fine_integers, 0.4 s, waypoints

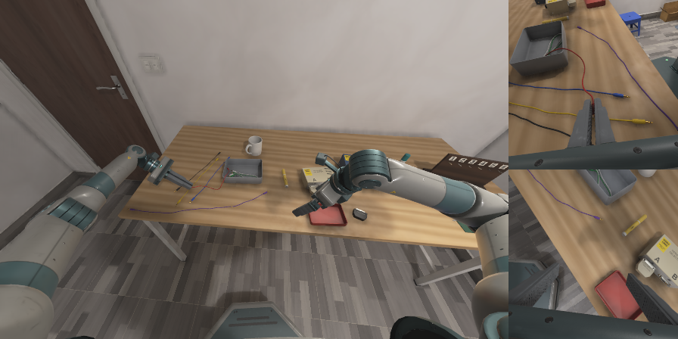R 471 -212 170, 32 20 -92, 64 -76 6, 128. L 673 288 32, -13 -74 -67, -99 17 0, 7. Base. Camera 137 -3 673, 70 -3 -71, -4 -100 0
47146,-21180,16987,-28156,-10482,-5846,12800,67309,28821,3226,15514,-18401,6967,650,0,0,0

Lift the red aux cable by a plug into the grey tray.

47146,-21204,16983,-28153,-10483,-5863,12800,72843,21983,17104,17001,-17274,7827,47,4,-1,1
